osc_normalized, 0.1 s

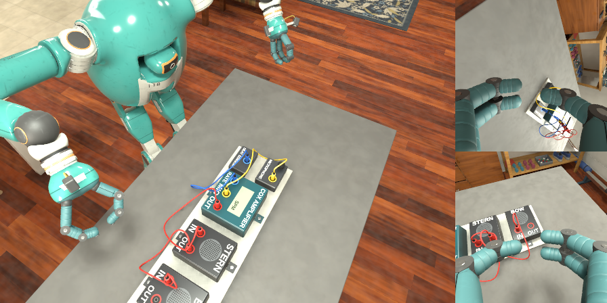R 630 -457 248, 76 -4 -65, -3 -100 3, 21, tips 0 -20 129, 12 19 130, -12 19 130. L 486 280 198, 67 -17 -72, 65 -32 68, 21, tips 0 20 130, 12 -19 131, -12 -19 131. Base. Camera 970 -439 849, -43 40 -81, 67 74 1

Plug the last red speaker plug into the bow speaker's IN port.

done
